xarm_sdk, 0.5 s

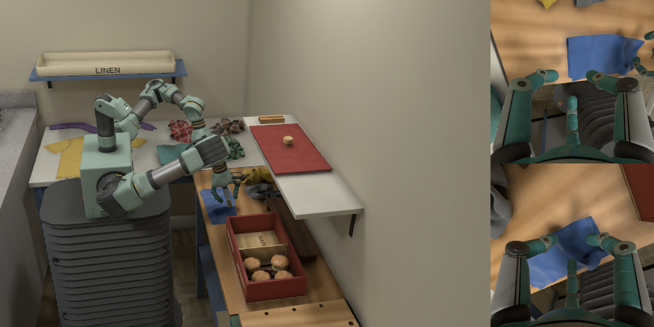R 473 -20 75, 24 -1 -97, -87 -45 -21, 51, tips 0 -34 147, 29 17 146, -29 17 147. L 425 211 139, 21 -25 -95, 46 -83 32, 50, tips 0 33 147, 28 -16 147, -29 -17 146. Base. Camera 127 -1621 1156, 22 85 -49, 97 -22 4
right.set_servo_cartesian([473.1, -20.1, 74.7, -167.7, -7.1, -64.0])
right.set_gripper_position(304)
right.move_thumb(0.0, -33.5, 146.8)
right.move_index(28.6, 16.5, 146.3)
right.move_middle(-29.3, 16.6, 147.2)
left.set_servo_cartesian([424.8, 210.7, 139.2, 161.5, -3.5, 30.1])
left.set_gripper_position(300)
left.move_thumb(0.0, 33.0, 146.5)
left.move_index(28.4, -16.3, 147.1)
left.move_middle(-29.0, -16.7, 146.2)
base.move(0.0, 0.0, 0.0)

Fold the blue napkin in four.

right.set_servo_cartesian([448.5, 9.6, 82.3, -169.7, -1.7, -86.3])
right.set_gripper_position(301)
right.move_index(28.4, 16.3, 146.3)
right.move_middle(-29.0, 16.3, 147.1)
left.set_servo_cartesian([424.8, 210.7, 139.1, 161.5, -3.5, 30.1])
left.move_thumb(0.0, 33.5, 146.6)
left.move_index(28.4, -16.2, 147.1)
left.move_middle(-29.2, -17.1, 146.3)
